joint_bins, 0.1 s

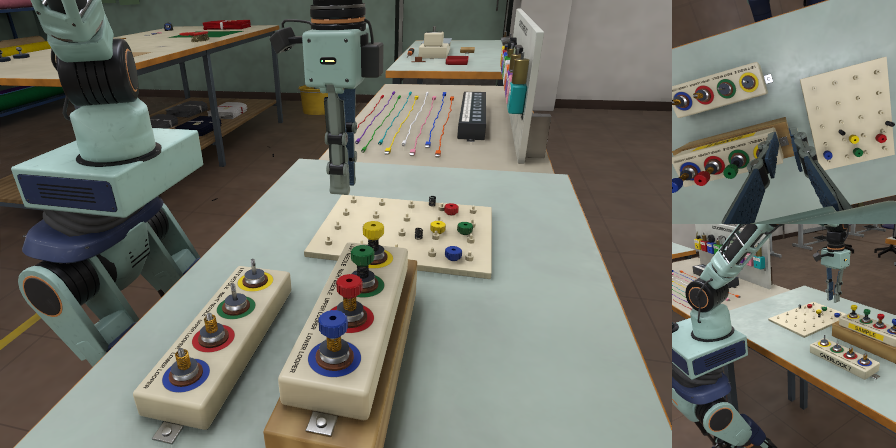R joints 63 39 68 97 -38 70 13, 499 -139 1042, 0 0 -100, -1 100 0, 22. Torso joints 368. Base. Camera 661 -720 1277, -26 85 -46, 96 27 -3

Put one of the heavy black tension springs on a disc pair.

114 131 123 124 127 127 136 40 128 128 128 128
